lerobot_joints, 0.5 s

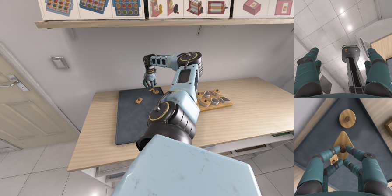R joints 46 106 -66 73 -74 75 -21, 280 -694 112, 1 -1 -100, -98 21 -1, 9, tips 19 -13 131, 19 13 131, -19 6 128, -19 -6 128. L joints 120 31 -106 70 -66 98 -53, 544 190 312, 0 0 -100, 0 -100 0, 112, tips 19 66 131, 19 -66 131, -19 -66 131, -19 66 131. Torso joints 731. Base. Head -70 42. Camera 81 -81 578, 25 -70 -67, -94 -34 0
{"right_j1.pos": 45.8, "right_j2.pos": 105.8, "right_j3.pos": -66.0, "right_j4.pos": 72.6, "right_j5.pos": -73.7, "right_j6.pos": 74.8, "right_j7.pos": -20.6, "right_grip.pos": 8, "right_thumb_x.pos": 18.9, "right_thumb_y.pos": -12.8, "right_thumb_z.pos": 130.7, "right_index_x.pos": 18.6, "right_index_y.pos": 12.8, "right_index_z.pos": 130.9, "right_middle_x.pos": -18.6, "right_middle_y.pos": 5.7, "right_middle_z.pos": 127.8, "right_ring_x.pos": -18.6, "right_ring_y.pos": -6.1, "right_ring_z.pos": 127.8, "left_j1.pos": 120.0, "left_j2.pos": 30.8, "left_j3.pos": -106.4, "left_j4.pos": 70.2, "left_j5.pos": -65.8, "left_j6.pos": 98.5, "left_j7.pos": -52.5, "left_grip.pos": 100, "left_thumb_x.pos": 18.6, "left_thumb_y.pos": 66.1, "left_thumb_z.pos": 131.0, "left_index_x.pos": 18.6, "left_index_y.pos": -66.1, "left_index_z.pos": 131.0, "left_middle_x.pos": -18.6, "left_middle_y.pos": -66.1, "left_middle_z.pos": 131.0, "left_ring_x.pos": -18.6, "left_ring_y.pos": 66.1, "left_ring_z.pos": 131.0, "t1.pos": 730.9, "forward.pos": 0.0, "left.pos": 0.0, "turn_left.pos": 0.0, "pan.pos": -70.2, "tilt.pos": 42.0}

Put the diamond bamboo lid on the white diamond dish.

{"right_j1.pos": 46.9, "right_j2.pos": 124.3, "right_j3.pos": -85.4, "right_j4.pos": 80.0, "right_j5.pos": -58.9, "right_j6.pos": 64.4, "right_j7.pos": -5.2, "right_grip.pos": 0, "right_thumb_x.pos": 18.9, "right_thumb_y.pos": -2.4, "right_thumb_z.pos": 126.8, "right_index_x.pos": 18.6, "right_index_y.pos": -3.3, "right_index_z.pos": 123.9, "right_middle_x.pos": -18.6, "right_middle_y.pos": -1.4, "right_middle_z.pos": 124.7, "right_ring_x.pos": -18.6, "right_ring_y.pos": 1.0, "right_ring_z.pos": 124.7, "left_j1.pos": 120.0, "left_j2.pos": 30.8, "left_j3.pos": -106.4, "left_j4.pos": 70.1, "left_j5.pos": -65.9, "left_j6.pos": 98.4, "left_j7.pos": -52.6, "left_grip.pos": 100, "left_thumb_x.pos": 18.6, "left_thumb_y.pos": 66.1, "left_thumb_z.pos": 131.0, "left_index_x.pos": 18.6, "left_index_y.pos": -66.1, "left_index_z.pos": 131.0, "left_middle_x.pos": -18.6, "left_middle_y.pos": -66.1, "left_middle_z.pos": 131.0, "left_ring_x.pos": -18.6, "left_ring_y.pos": 66.1, "left_ring_z.pos": 131.0, "t1.pos": 730.9, "forward.pos": -0.2, "left.pos": -0.1, "turn_left.pos": 0.0, "pan.pos": -70.2, "tilt.pos": 42.0}
